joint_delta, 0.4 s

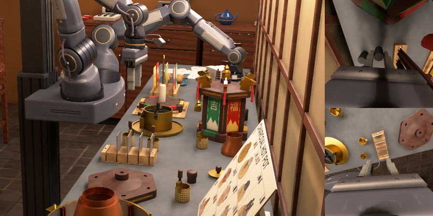R joints 18 -7 1 122 -22 60 3, 292 -337 261, 0 0 -100, -18 -98 0, 44. L joints 4 66 11 60 -35 60 -78, 623 180 59, 0 0 -100, -99 13 0, 28. Torso joints 529. Base. Camera 579 -1893 651, -12 95 -28, 99 13 4

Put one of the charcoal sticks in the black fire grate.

L477422515498522585490497 B500500500
